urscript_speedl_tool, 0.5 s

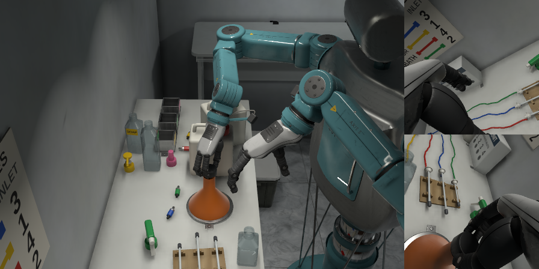R 14 835 957, 0 100 1, -59 1 -81, 31, tips 16 22 124, 21 68 126, 4 68 125. L 111 615 679, 0 100 0, 95 0 31, 96, tips 15 12 123, 21 -106 124, 4 -106 125. Base. Camera 1790, -1 60 80, 100 1 0

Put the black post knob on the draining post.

speedl(in_tool([0.000, 0.000, 0.010, 0.00, 0.00, 0.03]), a=5) # right
rq_move(211) # right
set_thumb([0.000, 0.000, 0.000]) # right
set_index([0.000, 0.000, 0.000]) # right
set_middle([0.000, 0.000, 0.000]) # right
speedl(in_tool([0.000, 0.000, 0.000, 0.00, 0.00, 0.00]), a=5) # left
rq_move(0) # left
set_thumb([0.000, 0.000, 0.000]) # left
set_index([0.000, 0.000, 0.000]) # left
set_middle([0.000, 0.000, 0.000]) # left
set_base([0.000, 0.000, 0.000])
